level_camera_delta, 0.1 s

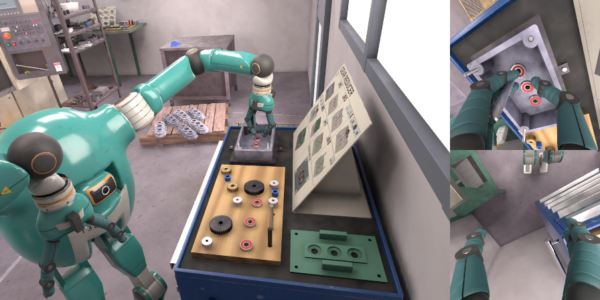R -303 461 388, 0 100 0, 60 0 80, 126, tips 0 -75 146, 12 74 147, -12 74 147. L 80 518 949, -5 100 5, 75 7 -65, 18, tips 0 18 146, 12 -17 147, -12 -17 147. Base. Camera 1534, -4 52 85, 100 8 0

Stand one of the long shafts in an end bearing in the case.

R500500500 L501499498500518500499t500500500i500501500m500501499 B500500500
